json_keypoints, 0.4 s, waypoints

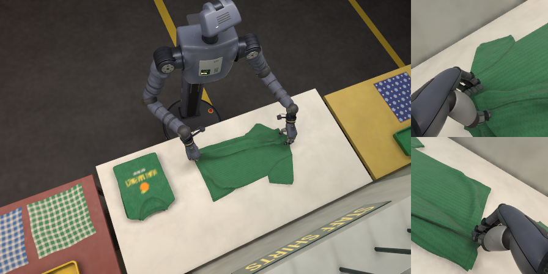R 466 -130 78, -2 21 -98, 99 12 0, 0, tips 15 44 124, 22 51 126, 4 50 124, -12 46 122, -28 49 109. L 488 450 52, 11 -20 -97, -99 -12 -8, 43, tips 15 -16 124, 21 -75 125, 4 -74 125, -13 -75 122, -28 -76 109. Base. Camera 865 -364 1584, -31 19 -93, 27 96 11
{"right": {"points": [469.0, -155.1, 195.1, 456.3, -131.4, 77.7, 476.2, -129.0, 77.8], "thumb": [15.4, 43.8, 124.0], "index": [22.3, 51.5, 126.0], "middle": [3.5, 50.2, 124.3], "ring": [-12.3, 46.4, 121.9], "little": [-27.6, 48.9, 109.4]}, "left": {"points": [475.5, 473.4, 169.0, 456.9, 445.7, 49.5, 519.5, 453.3, 54.7], "thumb": [15.1, -16.4, 124.2], "index": [21.2, -75.1, 125.3], "middle": [4.3, -74.2, 125.1], "ring": [-13.0, -75.4, 121.7], "little": [-27.9, -76.3, 109.4]}, "base": [0.0, 0.0, 0.000]}

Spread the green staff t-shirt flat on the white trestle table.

{"right": {"points": [468.7, -155.2, 195.1, 456.3, -131.4, 77.7, 476.2, -129.1, 77.8], "thumb": [19.5, 77.8, 104.7], "index": [18.3, 28.5, 115.0], "middle": [4.8, 42.2, 120.3], "little": [-27.5, 49.7, 109.3]}, "left": {"points": [476.0, 474.6, 181.3, 456.7, 448.3, 61.5, 519.6, 455.8, 66.6], "thumb": [15.3, -17.2, 124.4], "index": [21.0, -75.9, 125.1], "middle": [3.9, -76.4, 125.4], "ring": [-13.3, -75.8, 122.0], "little": [-27.2, -77.8, 109.1]}, "base": [0.1, 0.0, 0.000]}
